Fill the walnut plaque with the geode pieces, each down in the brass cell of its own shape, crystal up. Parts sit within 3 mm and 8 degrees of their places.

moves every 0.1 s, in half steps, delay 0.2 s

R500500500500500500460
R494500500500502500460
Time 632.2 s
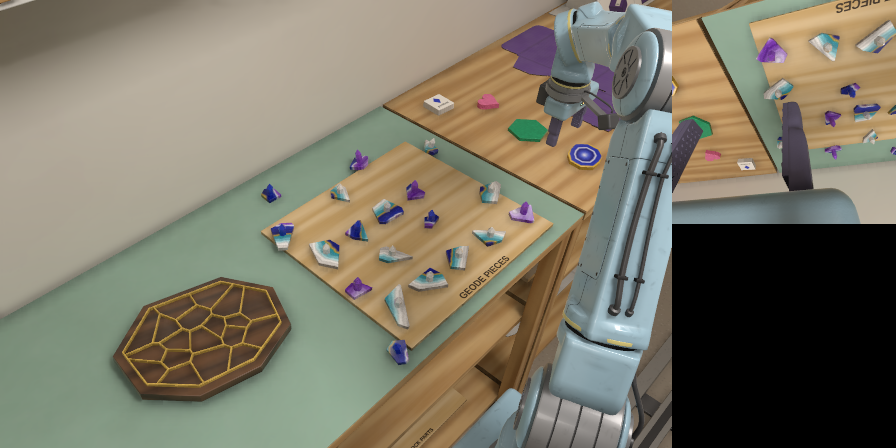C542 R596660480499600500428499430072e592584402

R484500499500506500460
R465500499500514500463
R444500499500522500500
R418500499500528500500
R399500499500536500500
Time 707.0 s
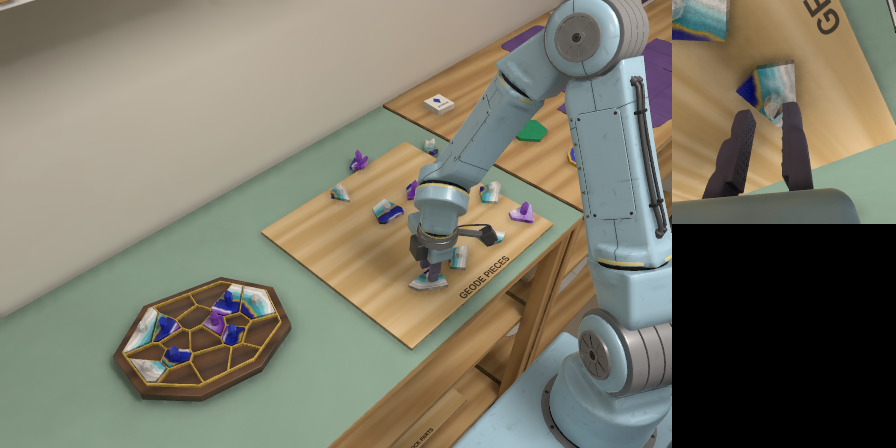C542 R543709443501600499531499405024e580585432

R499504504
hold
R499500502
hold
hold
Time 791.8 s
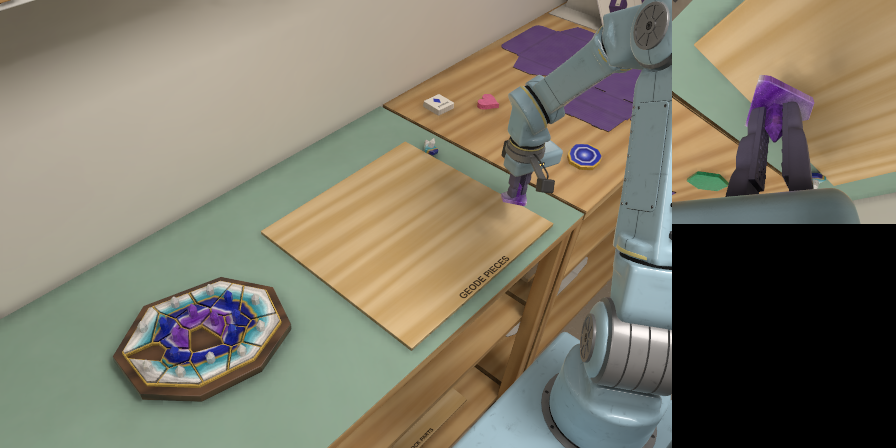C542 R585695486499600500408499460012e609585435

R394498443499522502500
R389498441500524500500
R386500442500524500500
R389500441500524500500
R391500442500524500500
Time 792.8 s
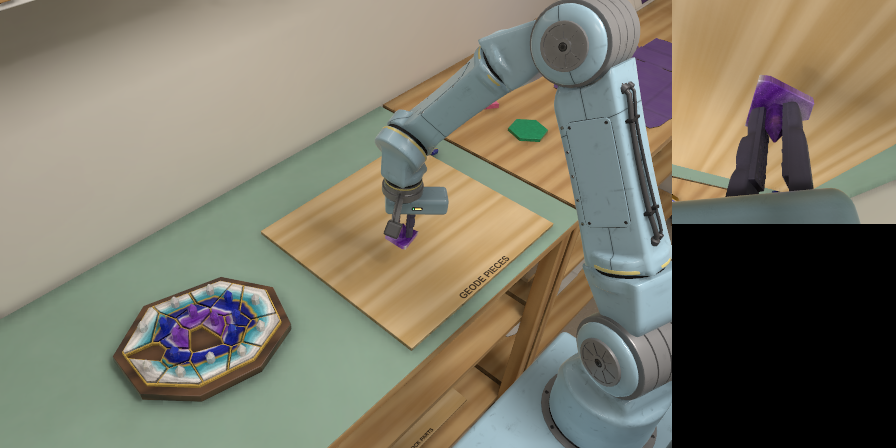C542 R525693454500600499400500504012e574582423

R390500444500524500500
R389500441499524502500
R391500442499524502500
R392500444500524500500
R390500444500522500500
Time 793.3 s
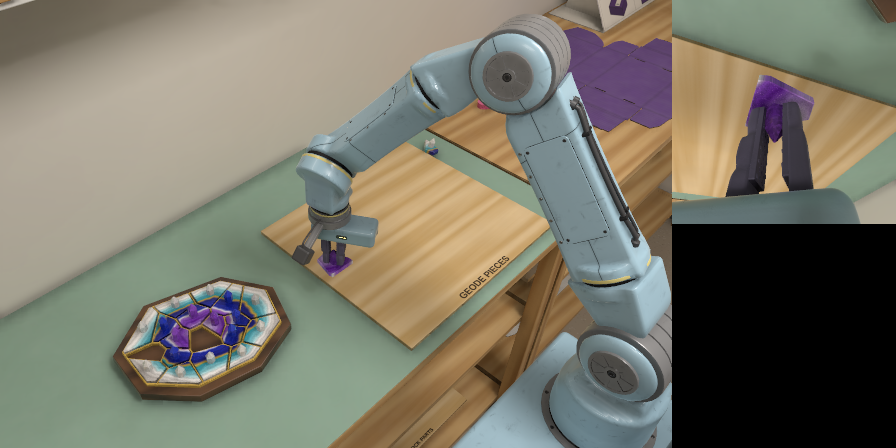C542 R495693438500600499404500527012e555587418

R389500441500522500500
R389500441500524500500e430546471
R394502445502524501500e433550472
R397504448499522502500
R408510452499518502500
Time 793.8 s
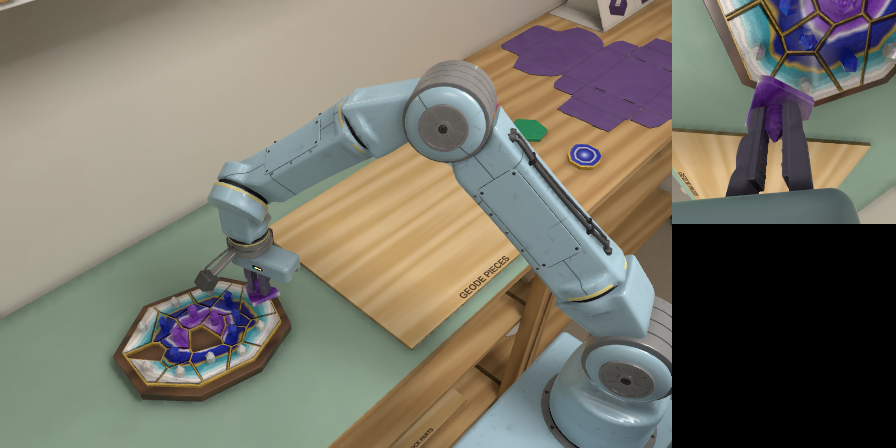C542 R465693422501600499412501548012e535597410

R428514462499514502500
R453512476500510500500
R471510486500506500500
R487506494
R498502499
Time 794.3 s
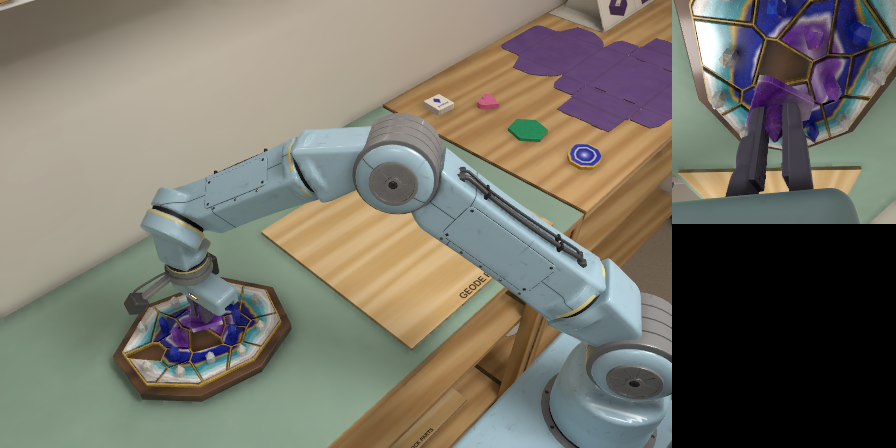C542 R445696412501600498420501560012e520611402

hold
hold
R500510500
R497524501502500501500
R497534501
R500538500
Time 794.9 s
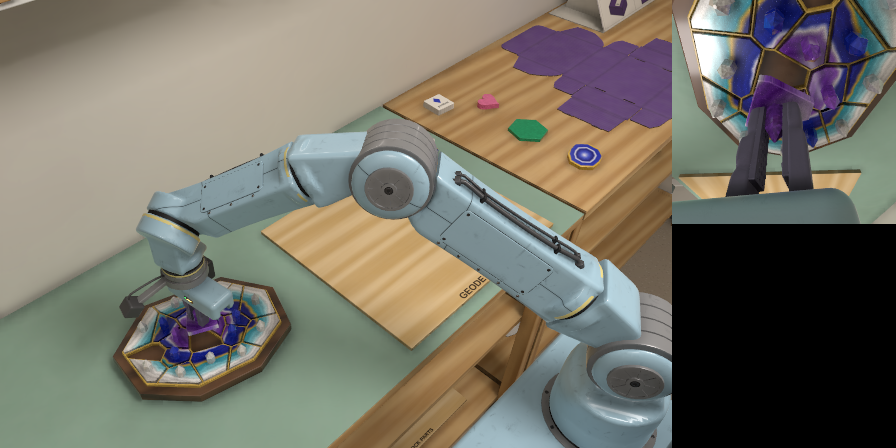C542 R444697411500600499420501560012e518613402

R500534500
R500528500
R501518498
R501514498
R500510500
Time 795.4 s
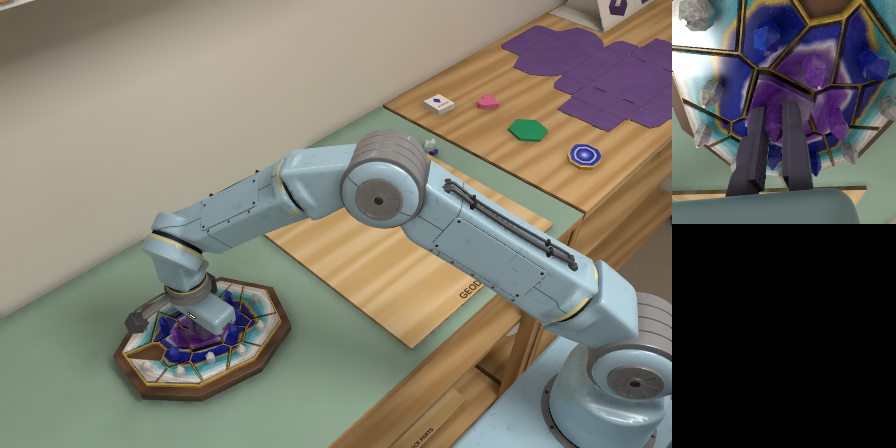C542 R444707411500600499420500560012e516617402

R500506500500500500510
R500502500500500500506
hold
hold
hold
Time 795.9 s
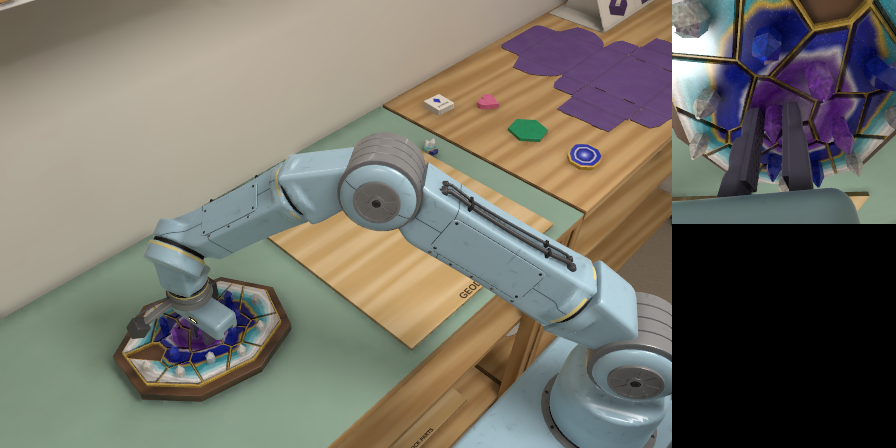C542 R444709411500600500420500560018e515618402

hold
R497488501
R497474503
R499458502
R503450503
R510452514
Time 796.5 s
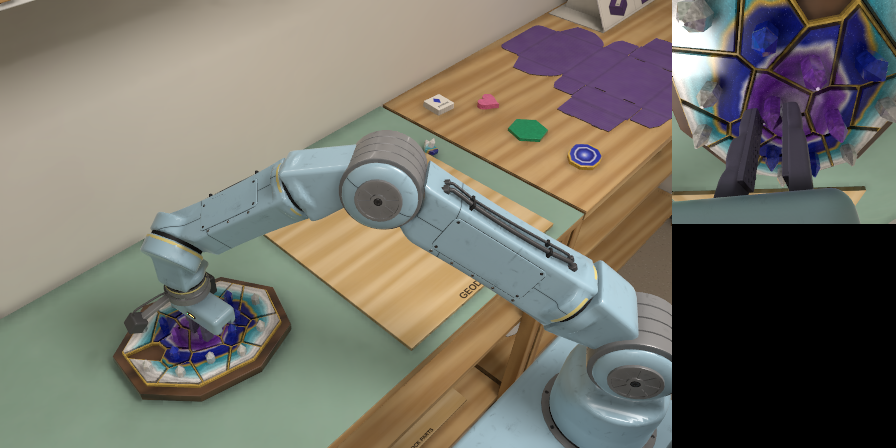C542 R443705412500600499420500560018e516617402

R521464528500498500506
R535480547499496502500
R551494563501496503500e539468542
R566500582501496504500
R575500594501496504500
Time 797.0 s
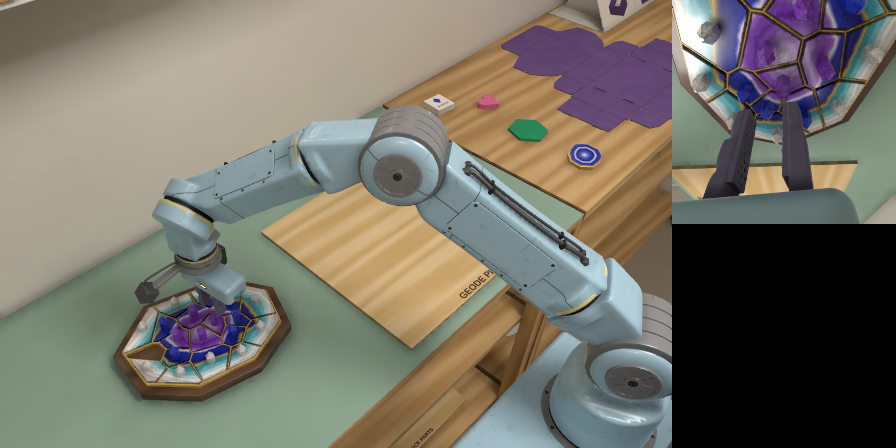C542 R449696419499600500419499559024e522610404

R579500599501494503500
R581500602499494502500
R581500602499494504500
R578500597501494504500
R579500599501494504500e558490554
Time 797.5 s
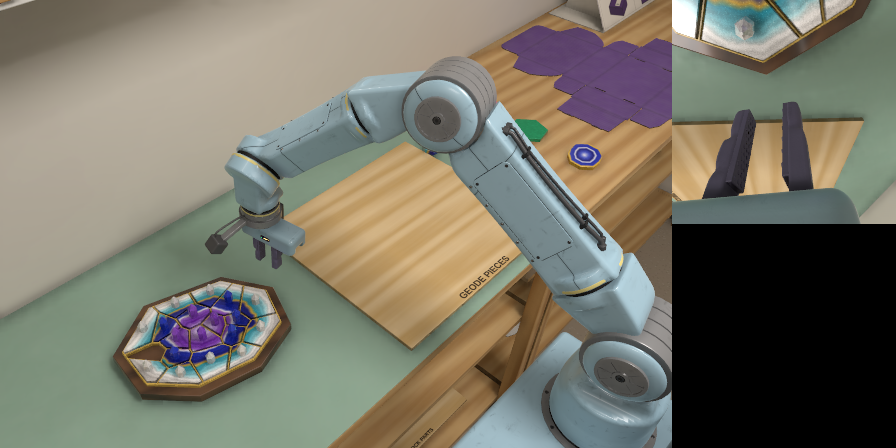C542 R472696448495600499416496554024e539600422

R577500599501496504500e557494556
R577500599501496503500e557498552
R578500597501494503500
R581500602501494504500
R581500602501494504500
